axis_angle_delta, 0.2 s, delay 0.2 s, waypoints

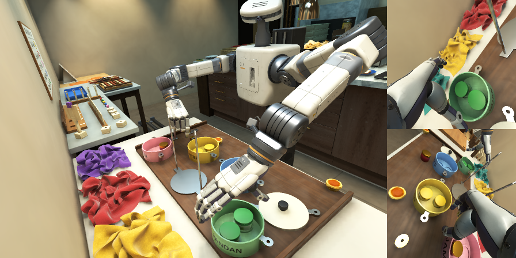R 543 128 108, 0 0 -100, 0 100 0, 29, tips 15 16 124, 15 77 125, 7 43 74, -10 40 66, -21 39 59. L 585 566 107, 6 9 -99, -98 20 -4, 96, tips 15 34 109, 21 -126 110, 4 -126 112, -12 -126 108, -30 -122 87. Base. Camera 768 867 488, -31 -85 -43, -92 38 -10

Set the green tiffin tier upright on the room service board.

right position: 0.0 0.0 0.0; rotation: 0.06 -0.07 1.00 0.4; gripper: 2.9; thumb: 0.0 0.0 0.0; index: 0.0 0.0 0.0; middle: 0.0 0.0 -0.1; ring: 0.0 0.1 0.0; little: 0.0 0.0 0.0
left position: -0.3 -0.2 -0.3; rotation: -0.19 0.07 0.98 9.7; thumb: 0.0 -0.2 0.0; index: -0.1 0.0 0.0; middle: 0.1 0.0 0.0; ring: 0.0 0.2 0.2; little: 0.0 0.1 0.1
base: 0.0 -0.1 0.0
